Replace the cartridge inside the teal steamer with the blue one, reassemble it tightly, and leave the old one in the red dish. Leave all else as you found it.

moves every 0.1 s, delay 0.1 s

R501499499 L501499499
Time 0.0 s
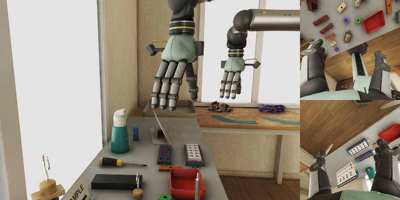C510 R587536484500600500441500419126t500425645i523574647m500574647r477574647e657469455 L520525387500600500559500581126t500576645i523426647m500426647r477426647e570463329

R501498499 L501498499
R501495499e497497500 L501495499e499497503
R501490499e497491501 L501490499e498491502
R501485499e497487501 L501485499e498487502
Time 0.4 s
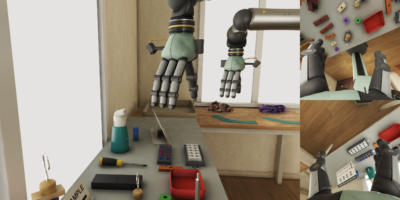C510 R587535484501600500441500419126t500425645i523574647m500574647r477574647e657468454 L520524387500600500559500581126t500576645i523426647m500426647r477426647e570462330

R501482498e497483500 L502482498e498483502
R501477499e496480499 L501478499e500480504
R501473499e495478497 L501474499e503479507
R501474499e495479496 L501474499e503480508
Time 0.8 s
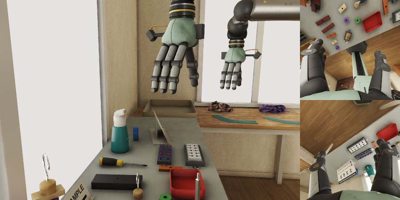C510 R587526484501600500441500419126t500425645i523574647m500574647r477574647e657460454 L520515387500600500559500581126t500576645i523426647m500426647r477426647e570454329

R501477499e496481498 L501477499e500481505
R501478499e496481499 L501478499e499481505
R501478499e496480499 L501478499e499481504
R501478499e496480499 L501478499e499481504
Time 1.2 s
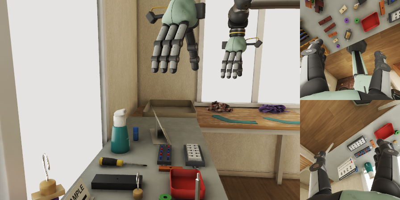C510 R587515484501600500441500419126t500425645i523574647m500574647r477574647e656451453 L520504387500600500559500581126t500576645i523426647m500426647r477426647e571445331

R501478499e496480500 L501478499e499480503
R501478499e496480500 L501478499e499480503
R501479499e497481501 L502480499e499480503
R501480498e497481500 L502480498e499481503
